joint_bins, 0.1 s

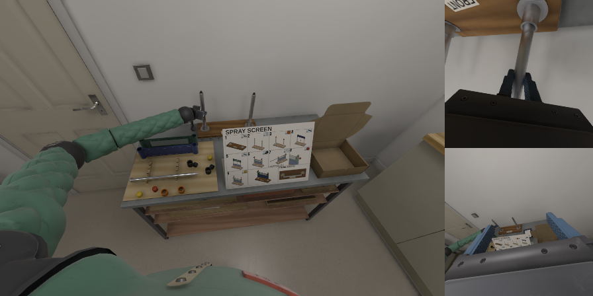R joints 31 64 34 125 -88 87 17, 538 -536 1616, 86 41 -31, 39 -91 -12, 110. L joints 53 45 -70 89 21 -33 52, 977 253 966, 83 -23 -51, 26 96 0, 22. Torso joints 842. Base. Head 8 48. Camera 141 8 1599, 66 10 -75, 14 -99 0

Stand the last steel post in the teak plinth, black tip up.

128 128 128 128 128 128 128 255 127 128 128 127 127 130 128 0 128 128 128 128 128 128
